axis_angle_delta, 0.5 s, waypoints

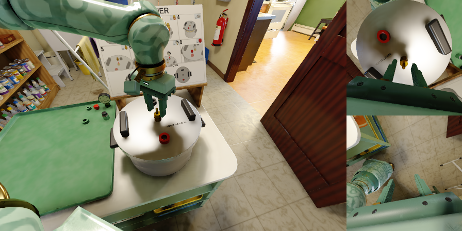R 369 -369 196, 0 0 -100, 43 -90 0, 54. L 441 180 200, 0 0 -100, 21 98 0, 38. Base. Head 21 46. Camera 185 28 475, 65 24 -72, 35 -94 0

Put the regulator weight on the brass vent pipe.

right position: 0.0 0.0 0.0
left position: 0.0 1.4 7.8; rotation: 0.01 0.00 1.00 37.5
